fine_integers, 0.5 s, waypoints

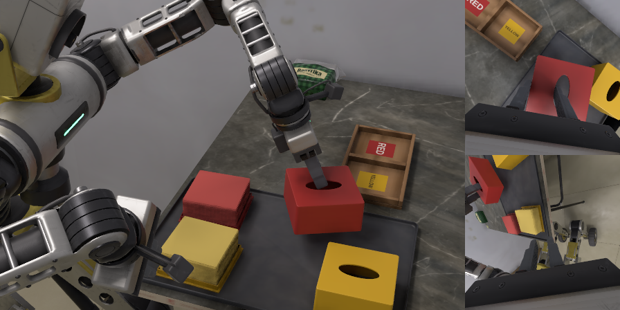R 333 -234 170, 2 62 -79, -3 -78 -62, 20. L 521 113 119, 38 13 -91, 33 -94 1, 45. Base. Camera 594 -834 756, -20 82 -54, 97 24 1
33278,-23365,17047,-24733,465,-127,1975,52080,11321,11946,-29705,-5057,-6302,4536,0,0,0

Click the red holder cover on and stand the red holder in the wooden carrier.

33259,-23359,17077,-24729,471,-130,1975,41332,10819,13676,-26242,-12741,-5498,3824,2,1,0
